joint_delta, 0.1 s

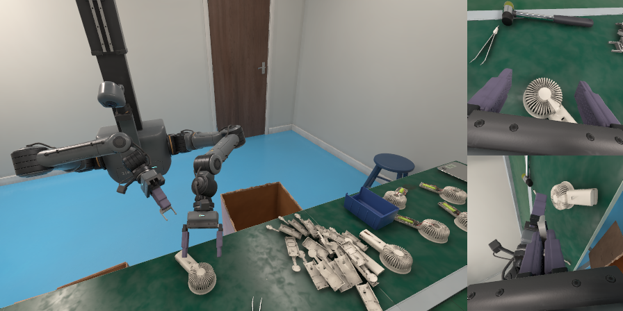R joints 119 13 -88 103 -68 -26 67, 557 99 947, 79 36 -50, -46 -20 -87, 8. L joints 113 41 -104 88 -45 -7 -62, 722 178 867, 74 -28 -61, -36 -93 0, 94. Torso joints 85. Base. Camera 1183 128 1452, -82 29 -48, 35 94 -3

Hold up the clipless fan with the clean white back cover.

R500501500500500500500498 L493497499499506495499500 B500500500
